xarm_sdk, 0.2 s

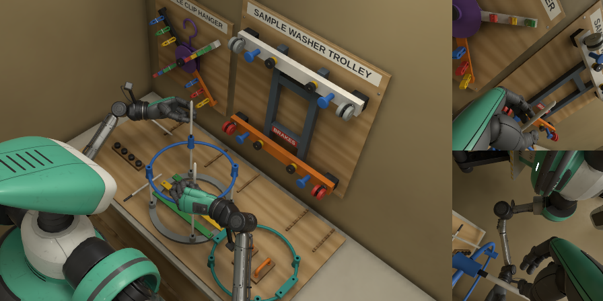R 376 -59 1133, 52 81 -27, -84 55 3, 14, tips 15 33 124, 23 62 126, 7 63 125, -10 40 66, -21 39 60. L 573 136 1126, 11 -99 -1, -99 -11 0, 17, tips 15 -31 125, 24 -63 126, 6 -63 126, -10 -40 66, -21 -39 60. Base. Camera -186 -659 2204, 51 43 -75, 69 -73 6
right.set_servo_cartesian([376.3, -59.0, 1132.6, 172.6, 74.5, -130.2])
right.set_gripper_position(128)
right.move_thumb(14.8, 33.1, 123.7)
right.move_index(23.3, 62.3, 125.7)
right.move_middle(6.7, 62.7, 125.4)
right.move_ring(-9.7, 40.0, 65.7)
right.move_little(-21.4, 39.0, 59.9)
left.set_servo_cartesian([573.3, 135.7, 1125.9, -174.3, -89.5, -89.6])
left.set_gripper_position(152)
left.move_thumb(15.4, -31.1, 124.8)
left.move_index(23.7, -63.3, 125.7)
left.move_middle(6.3, -63.2, 125.7)
left.move_ring(-9.8, -40.0, 65.9)
left.move_little(-21.4, -38.7, 59.6)
base.move(0.0, 0.0, 0.0)

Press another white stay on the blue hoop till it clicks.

right.set_servo_cartesian([387.0, -62.9, 1137.3, 172.7, 74.5, -130.2])
right.set_gripper_position(158)
right.move_thumb(14.0, 29.2, 125.3)
right.move_middle(6.7, 62.6, 125.5)
right.move_ring(-9.8, 40.0, 65.5)
right.move_little(-21.1, 38.7, 60.0)
left.set_servo_cartesian([573.9, 136.1, 1126.0, -173.4, -89.5, -90.4])
left.set_gripper_position(148)
left.move_index(23.6, -62.9, 125.6)
left.move_middle(5.5, -63.3, 126.0)
left.move_ring(-9.8, -40.1, 66.1)
left.move_little(-20.8, -39.6, 58.8)
base.move(0.1, 0.0, 0.0)
